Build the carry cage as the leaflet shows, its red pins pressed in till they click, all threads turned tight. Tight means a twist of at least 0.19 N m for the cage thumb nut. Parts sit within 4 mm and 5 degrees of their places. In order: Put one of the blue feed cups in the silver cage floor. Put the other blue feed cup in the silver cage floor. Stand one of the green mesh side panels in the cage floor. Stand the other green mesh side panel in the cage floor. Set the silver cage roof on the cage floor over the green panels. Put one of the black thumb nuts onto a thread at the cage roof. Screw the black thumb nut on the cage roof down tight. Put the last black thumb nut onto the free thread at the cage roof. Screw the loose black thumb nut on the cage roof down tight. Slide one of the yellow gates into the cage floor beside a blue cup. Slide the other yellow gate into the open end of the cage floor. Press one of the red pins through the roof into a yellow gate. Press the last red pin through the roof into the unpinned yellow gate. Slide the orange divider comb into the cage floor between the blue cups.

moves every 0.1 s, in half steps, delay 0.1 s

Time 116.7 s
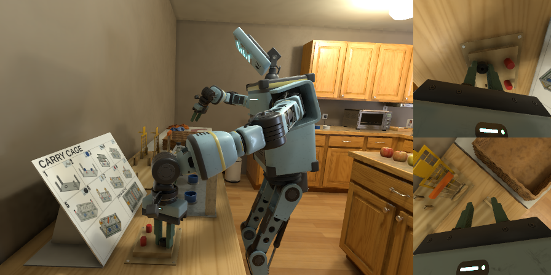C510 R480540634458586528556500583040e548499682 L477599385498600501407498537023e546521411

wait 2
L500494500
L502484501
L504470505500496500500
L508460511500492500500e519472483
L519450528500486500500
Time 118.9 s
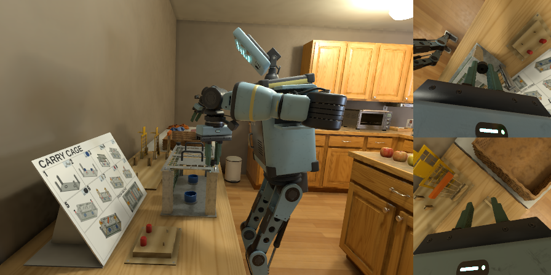C510 R480540634458586528556500583040e548499682 L509554431499600501412499453022e579505398

L508502511
hold
hold
L498504499
L497508501
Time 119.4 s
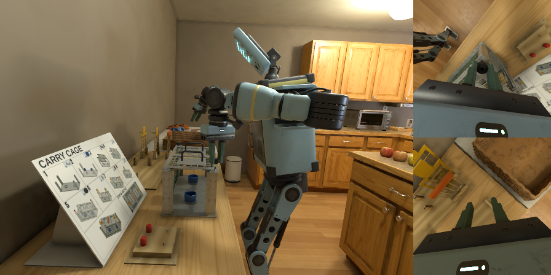C510 R480540634458586528556500583040e548499682 L512554435499600501415499448022e580505398

L496510503501500498500
L496512503
L496514503
L499514502
L500514500
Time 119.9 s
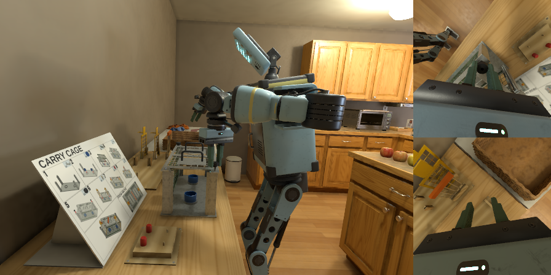C510 R480540634458586528556500583040e548499682 L511557435500600501415500448022e578505398

L500518500
L500514500
L500508500
hold
hold
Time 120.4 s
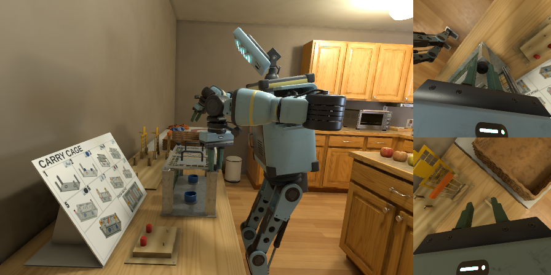C510 R480540634458586528556500583040e548499682 L511560435499600501415500448022e579506398

L497506501
hold
L497506501502508501500
L499506502502544501500
L499506502502584501500
L499506502502604501500
L500506500502608501500
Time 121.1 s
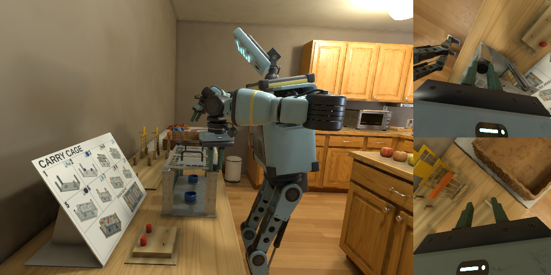C510 R480540634458586528556500583040e548499682 L511560435500600501403500476022e579506398

L500504500502610501500
L498504499501610503500
L498504499501608503500
L498504499501610503500
L498504499501610503500
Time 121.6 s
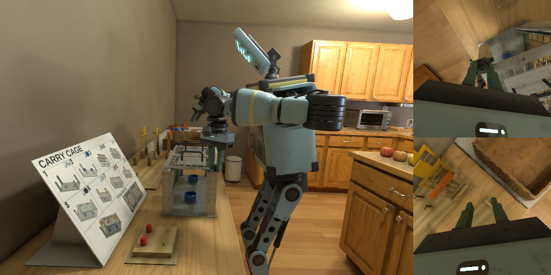C510 R480540634458586528556500583040e548499682 L511560435500600501421499561022e579506398

L498504499502608501500
L497504501502608501500
L497504501501610503500
L497504501502610501500
L497504501502608501500
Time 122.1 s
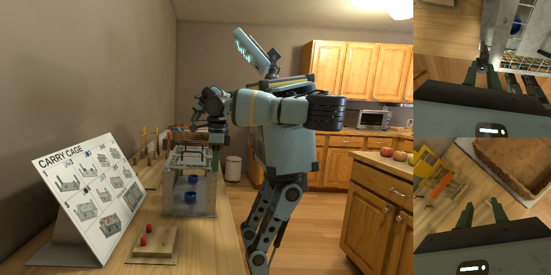C510 R480540634458586528556500583040e548499682 L512560435500600501518499598022e579506398

L497504501502608501500
L497504501502610501500
L497504501502610501500
L497504501502610501500
L497504501502608501500
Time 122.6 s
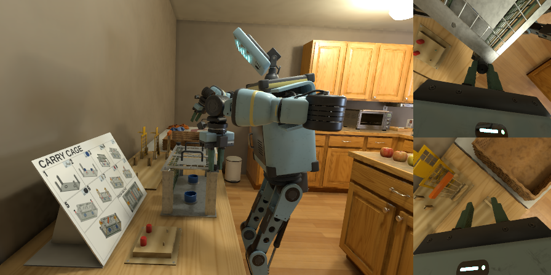C510 R480540634458586528556500583040e548499682 L511560435500600501592500539022e579506398

L497504501502608501500
L497504501502608501500
L496504503502610501500
L496504503502610501500
L497504501502610501500
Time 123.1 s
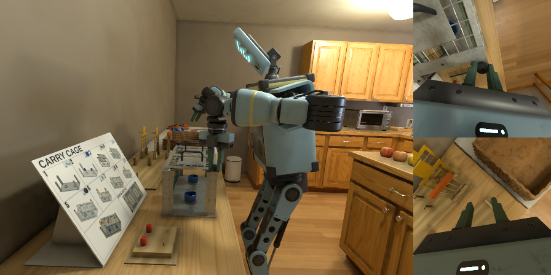C510 R480540634458586528556500583040e548499682 L511560435500600500583501444022e579506398

L497504501502608501500
L499504502502608501500
L499504502502608501500
L499504502502604501500
L499504502502566501500
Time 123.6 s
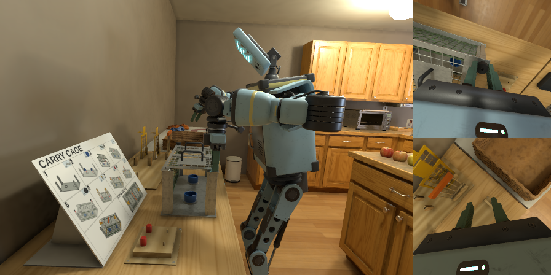C510 R480540634458586528556500583040e548499682 L511560435499600501498501400022e579506398

L497504501502524501500
hold
hold
L497504501502500501513
hold
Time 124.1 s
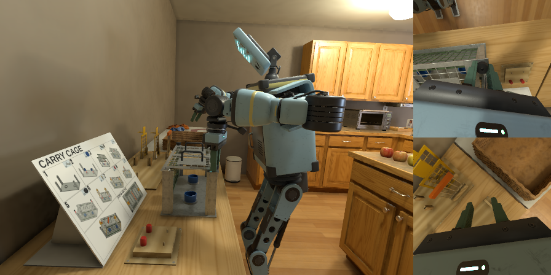C510 R480540634458586528556500583040e548499682 L511560435499600501469501405022e579506398

hold
hold
L502498501500494500500
L500500500501456498500
L500500500501414498500
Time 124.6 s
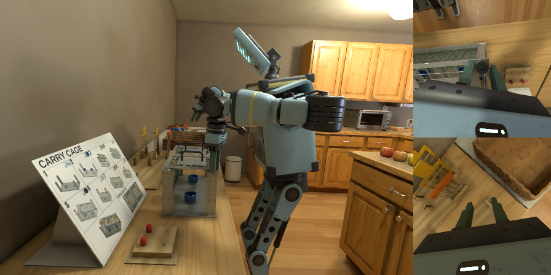C510 R480540634458586528556500583040e548499682 L511561435499600501471501404035e579506398

L501500498501394498500
L501500498500390500500
L501500498500388500500
L500500500501390498500
L500500500501390498500
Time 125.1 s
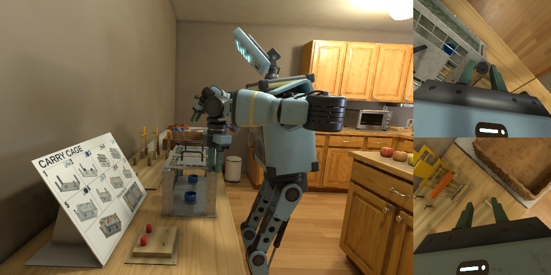C510 R480540634458586528556500583040e548499682 L511561435499600501559502419035e579506398

L500502500499390497500
L500500500499390497500
L500500500500388500500
L503500499500388500500
L503500499500390500500
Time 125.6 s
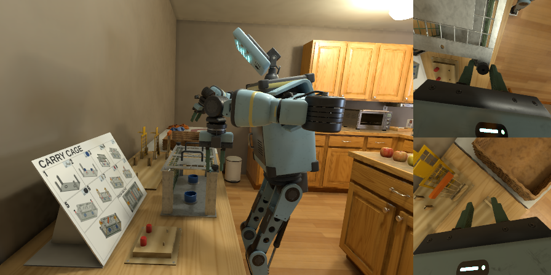C510 R480540634458586528556500583040e548499682 L511561435500600501600500508035e579506398

L502500501501390498500
L499500502501388498500
L499500502500390500500
L500500500500390500500
L502500501501388498500
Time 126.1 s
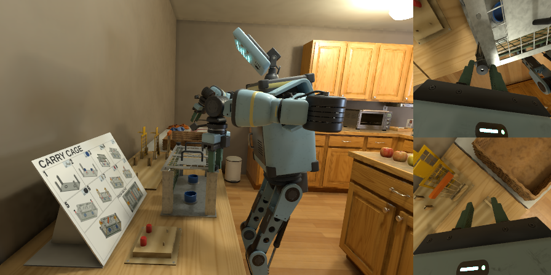C510 R480540634458586528556500583040e548499682 L511561435499600502545499589035e579506398

L500500500501390498500
L499502502499390497500
L499502502499388497500
L500500500500388500500
L500498500500390500500
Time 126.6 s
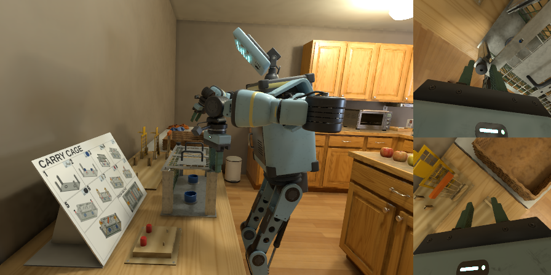C510 R480540634458586528556500583040e548499682 L511561435500600501456499590035e579507398

L500500500501390498500
L499502502501390498500
L497500501498388499500
L500500500498390499500
L500500500501390498500
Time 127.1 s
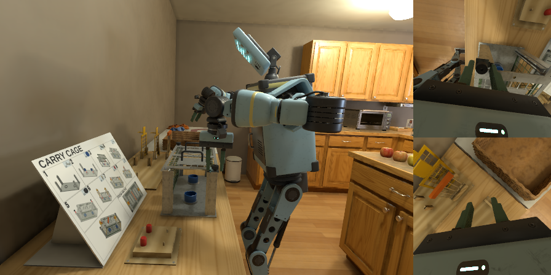C510 R480540634458586528556500583040e548499682 L511561435499600501400499499035e579507398

L498500499501396498500
L498500499500434500500
L500500500500476500500
hold
L500500500500500500465
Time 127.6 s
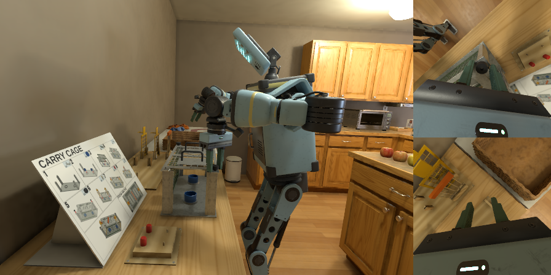C510 R480540634458586528556500583040e548499682 L511561435499600501424500434035e579507398

hold
hold
hold
hold
hold
L500500500500546500500
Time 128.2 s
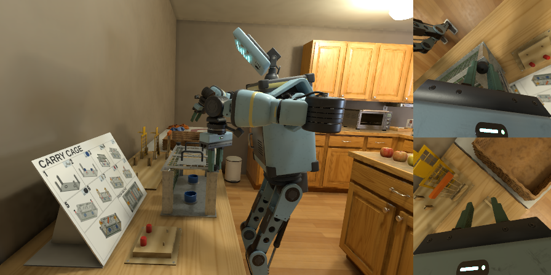C510 R480540634458586528556500583040e548499682 L511561435499600501425500434023e579507398

L500500500500592500500
L500500500499610502500
L501500498501610503500
L499500497501610503500
L499500497499612502500
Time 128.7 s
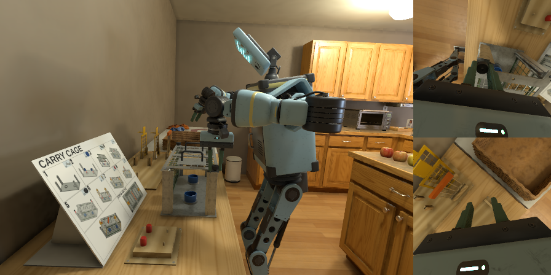C510 R480540634458586528556500583040e548499682 L511561435500600502401500512023e579507398

L498500499499612502500
L496500498501610503500
L496500498501612503500
L496500498500610504500
L496500498501610503500
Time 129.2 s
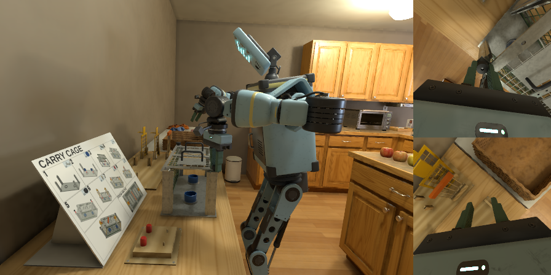C510 R480540634458586528556500583040e548499682 L512561435501600501459499591023e579507398

L496500500501612503500
L496500500503612504500
L496500500503610504500
L496500500501610503500
L495500502502612501500
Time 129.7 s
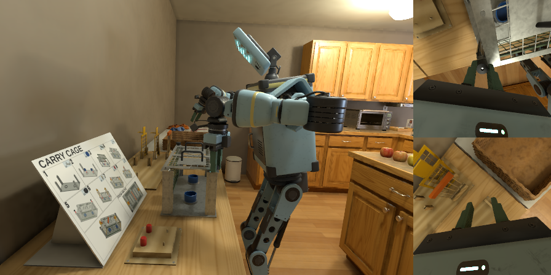C510 R480540634458586528556500583040e548499682 L512561434500600501556500583023e579507398

L495500502502612501500
L496500503501612503500
L496498503501612503500
L496498503502612501500
L496498503502612501500
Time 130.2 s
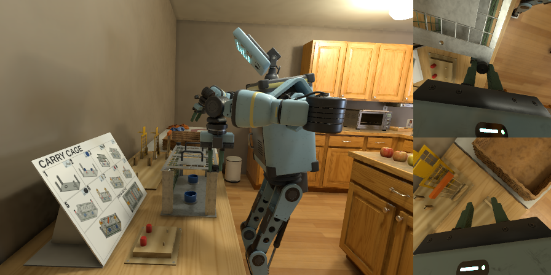C510 R480540634458586528556500583040e548499682 L511561434500600501600500494023e579507398

L498498504501610503500
L498498504501610503500
L498498504501612503500
L498498504501612503500
L498498504502610501500
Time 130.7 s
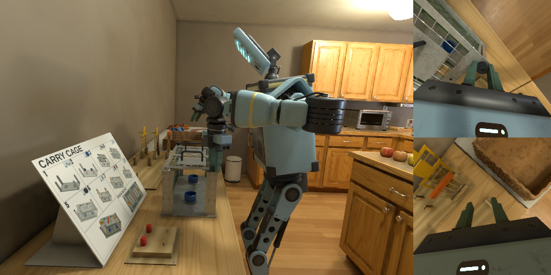C510 R480540634458586528556500583040e548499682 L511561435500600501546501411023e579507398

L499498502502610501500
L499498502501604503500
L499498502501566503500
hold
L500498500500504500500
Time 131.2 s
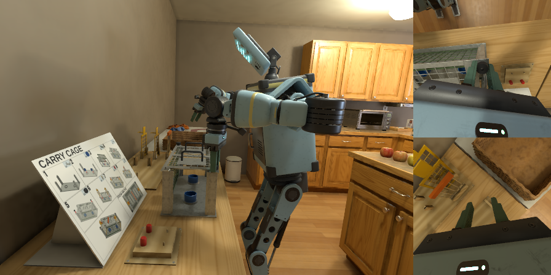C510 R480540634458586528556500583040e548499682 L511561435499600501470501405023e579508398

hold
hold
L500498500500500500512
hold
hold
hold
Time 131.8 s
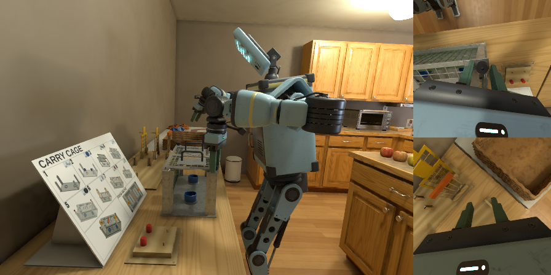C510 R480540634458586528556500583040e548499682 L511560435499600501468501405035e579507398

L500500500500492500500
L500500500500454500500
L500500500501412498500
L501500498501394498500
L501502498501390498500
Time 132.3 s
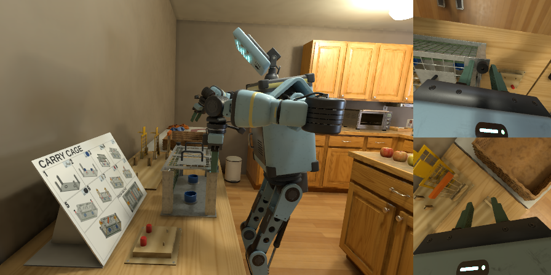C510 R480540634458586528556500583040e548499682 L511560435499600501501501400035e579508398

L501502498500388500500
L500500500500390500500
L500498500501390498500
L500500500501388498500
L500500500500390500500
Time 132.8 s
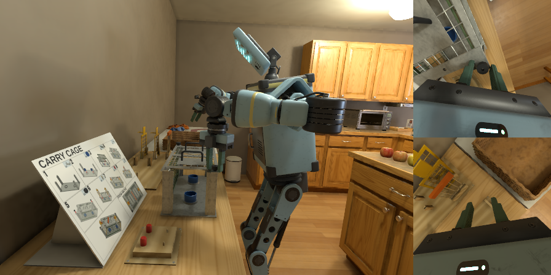C510 R480540634458586528556500583040e548499682 L511560435499600501586501449035e579507398

L502500501500390500500
L503500499501388498500
L502500501501388498500
L500500500499390497500
L500500500499390497500
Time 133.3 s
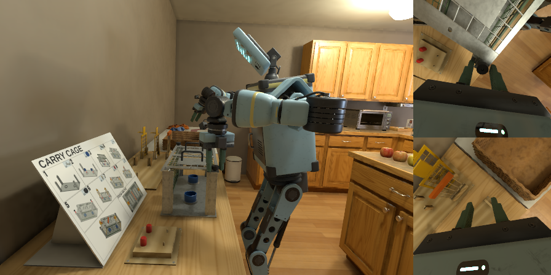C510 R480540634458586528556500583040e548499682 L511561435499600501588500547035e579507398

L500500500500388500500
L502500501500390500500
L501500503500390500500
L499500502501388498500
L499500502501388498500
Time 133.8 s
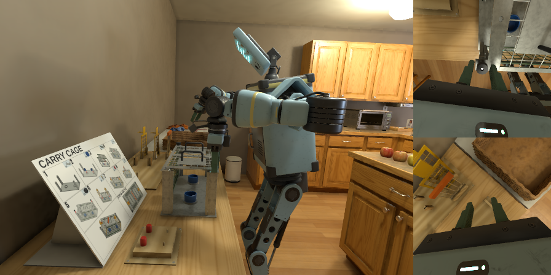C510 R480540634458586528556500583040e548499682 L511561435499600501506499600035e579507398

L500500500500390500500
L500500500498390499500
L500500500499388497500
L497500501501388498500
L497500501500390500500
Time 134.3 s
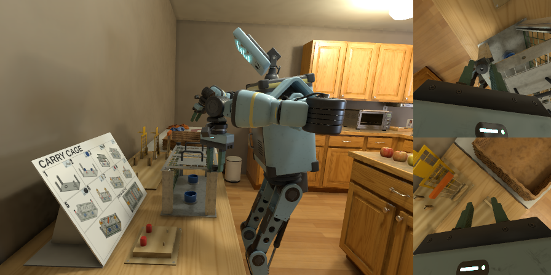C510 R480540634458586528556500583040e548499682 L511561435500600501418499557035e579508398

L500500500500390500500
L500500500501388498500
L500500500501390498500
L498500499501396498500
L500500500500434500500
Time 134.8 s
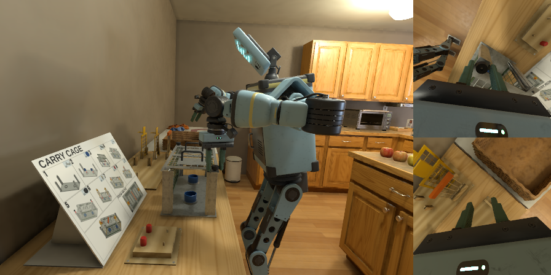C510 R480540634458586528556500583040e548499682 L511561435499600501409500459035e579508398

L500500500
hold
L500500500500500500465
hold
hold
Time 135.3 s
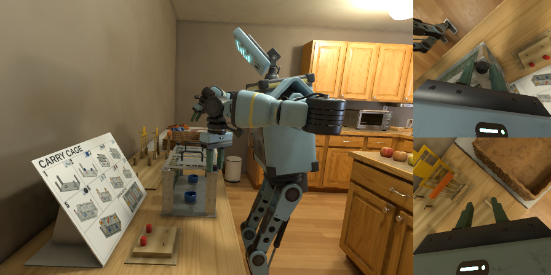C510 R480540634458586528556500583040e548499682 L511561435499600501425500434030e579508398

hold
hold
hold
L500500500500546500500
L500500500500592500500
L500500500499608502500
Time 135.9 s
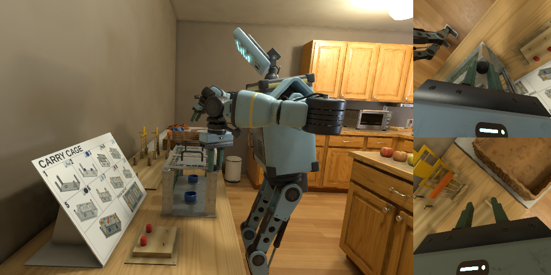C510 R480540634458586528556500583040e548499682 L511561435499600501412500453024e579508398

L500500500499610502500
L498500499499612502500
L498500499499612502500
L498500499501610503500
L498498499501610503500
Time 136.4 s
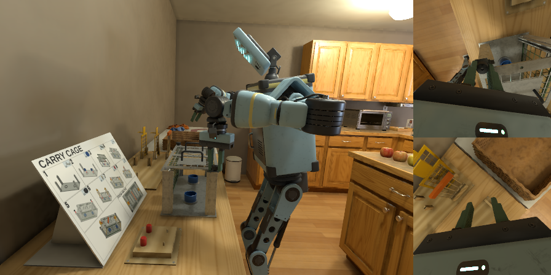C510 R480540634458586528556500583040e548499682 L511561435500600501414500551024e579508398

L498498499501610503500
L496498498501612503500
L496498498501612503500
L496498500503610504500
L496498500503610504500
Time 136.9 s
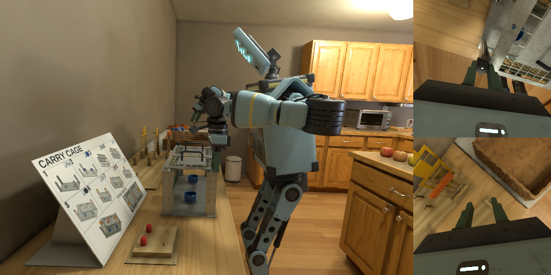C510 R480540634458586528556500583040e548499682 L512561435501600500498500600024e579508398

L496498500503612504500
L496498500502610501500
L496498500502612501500
L496498503502612501500
L496498503502610501500
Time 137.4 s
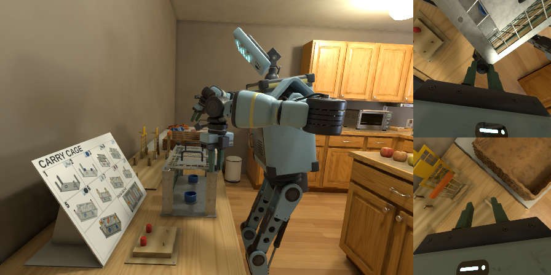C510 R480540634458586528556500583040e548499682 L511561434500600500585500553024e579508398

L496498503502610501500
L496498503502610501500
L496498503502612501500
L496498503502612501500
L498498504502612501500
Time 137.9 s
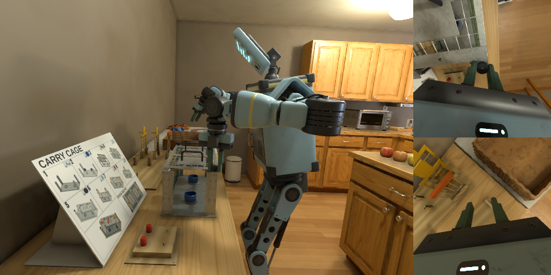C510 R480540634458586528556500583040e548499682 L511561434500600500589500455024e579509398

L498498504502610501500
L498498504504610502500
L498498504504612502500
L499498502502610501500
L499498502502604501500
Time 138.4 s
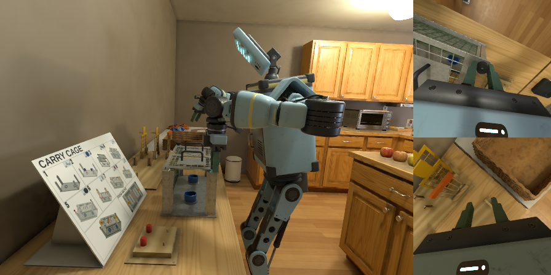C510 R480540634458586528556500583040e548499682 L511561435500600501508501400024e578509398

L499498502502566501500
hold
L500498500502504501500
hold
hold
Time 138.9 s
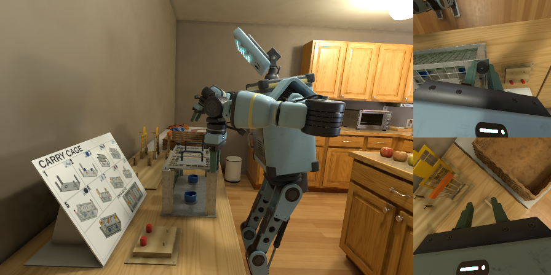C510 R480540634458586528556500583040e548499682 L511561435500600501469501405024e578509399

hold
hold
hold
L500496500
hold
hold
L500496500502500501511
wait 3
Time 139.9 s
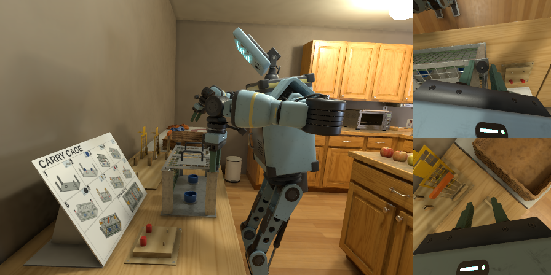C510 R480540634458586528556500583040e548499682 L511560435499600501469501405035e579508398

L500502500501476498500
L501500498501432498500
L501500498498400499500
L500500500498390499500
L500500500501390498500
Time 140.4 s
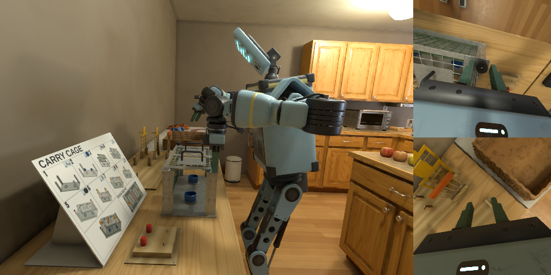C510 R480540634458586528556500583040e548499682 L511560435499600501511501401035e579508398

L500500500501388498500
L501500498500388500500
L500500500500390500500
L500500500500390500500
L502500501501388498500
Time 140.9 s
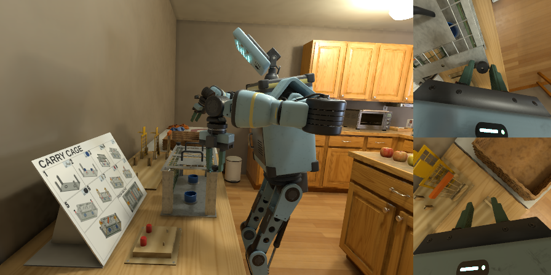C510 R480540634458586528556500583040e548499682 L511560435499600501591501458035e579508398

L503500499501390498500
L501500498501390498500
L500500500500390500500
L499500502498388499500
L500500500498388499500
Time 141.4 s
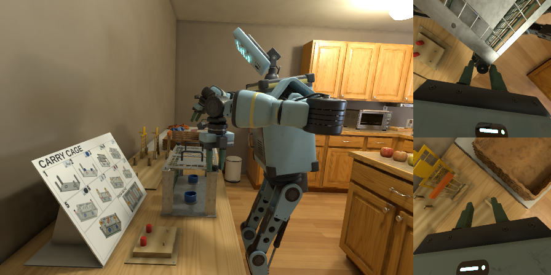C510 R480540634458586528556500583040e548499682 L511560435499600501583500555035e579508398

L500500500500390500500
L502498501500390500500
L501498503501390498500
L499500502501390498500
L500502500501388498500
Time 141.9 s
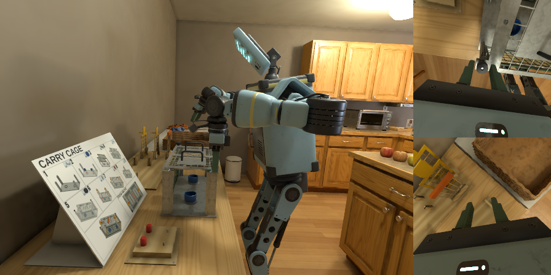C510 R480540634458586528556500583040e548499682 L511560435499600501496499600035e579508398

L500500500500388500500
L500500500500390500500
L499500502501390498500
L499500502501390498500
L498500499499388497500e498494499
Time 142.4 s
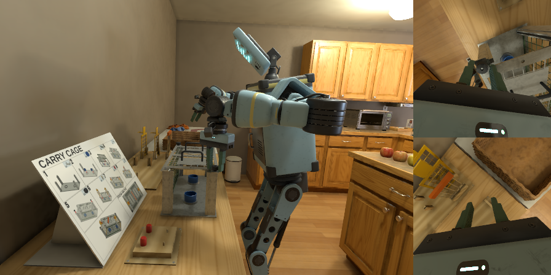C510 R480540634458586528556500583040e548499682 L511560435499600501412499548035e579508398

L498500499499388497500
L498498499500380500500
L500500500500384500500
L500500500501414498500
L500500500501458498500
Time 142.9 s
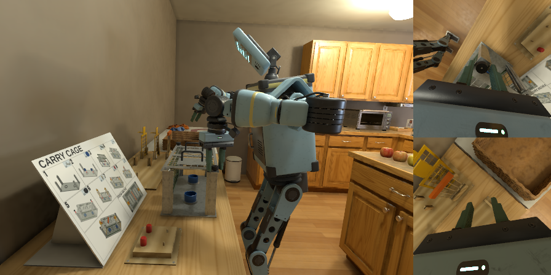C510 R480540634458586528556500583040e548499682 L511560435499600501414500450035e579507398

hold
L500500500
L500500500500500500465
hold
hold
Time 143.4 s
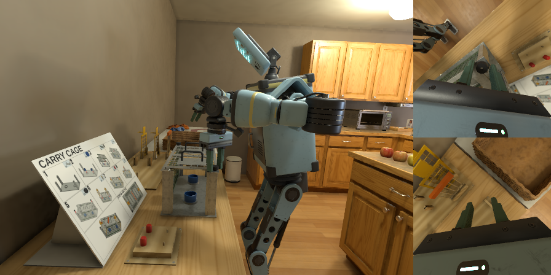C510 R480540634458586528556500583040e548499682 L511560435500600501425501434034e579508398

hold
hold
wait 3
L500500500499546502500
L500500500499592502500
L500500500499608502500
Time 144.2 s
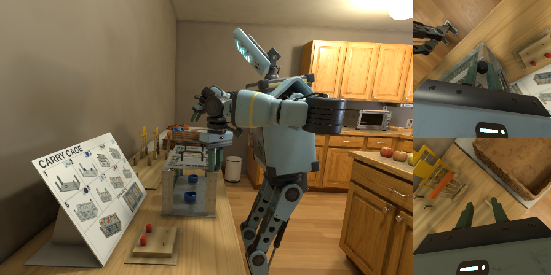C510 R480540634458586528556500583040e548499682 L511560435500600501417501444022e579508398

L500500500499610502500
L500500500501612503500
L500500500501612503500
L498500499501610503500
L498500499501610503500
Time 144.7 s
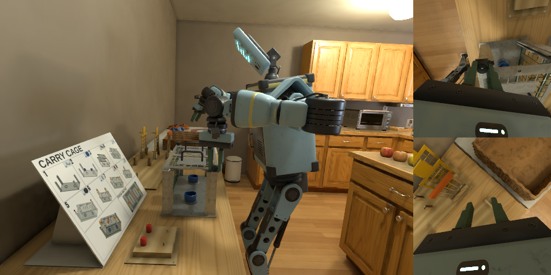C510 R480540634458586528556500583040e548499682 L511560435500600501409500541022e579508398

L498500499501610503500
L498500499503610504500
L498500499503612504500
L498500499501612503500
L498500499501612503500
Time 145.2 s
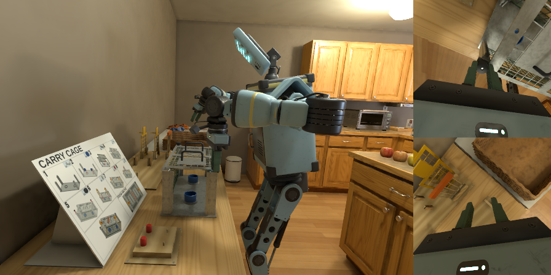C510 R480540634458586528556500583040e548499682 L511560435500600501488499599022e579508398

L498500499501610503500
L498500499502612501500
L498500499502612501500
L497500501502610501500
L497500501502610501500
